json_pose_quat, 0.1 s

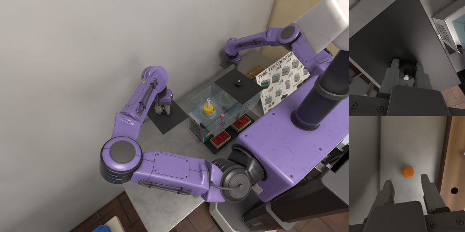R 628 -399 76, 7 -26 -96, -96 -26 0, 50. L 476 216 316, 0 1 -100, -69 -72 -1, 29. Base. Camera 5 389 1004, 50 -23 -83, -58 -80 -13
{"right": {"position": [0.628, -0.399, 0.076], "rotation": [0.084, 0.788, -0.601, 0.109], "gripper": 0.050}, "left": {"position": [0.476, 0.216, 0.316], "rotation": [0.005, -0.928, 0.373, 0.001], "gripper": 0.029}, "base": [0.000, 0.000, 0.000]}

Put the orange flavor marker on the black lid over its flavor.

{"right": {"position": [0.627, -0.400, 0.073], "rotation": [0.084, 0.787, -0.602, 0.110]}, "left": {"position": [0.438, 0.147, 0.339], "rotation": [0.001, -0.928, 0.373, 0.003], "gripper": 0.019}}
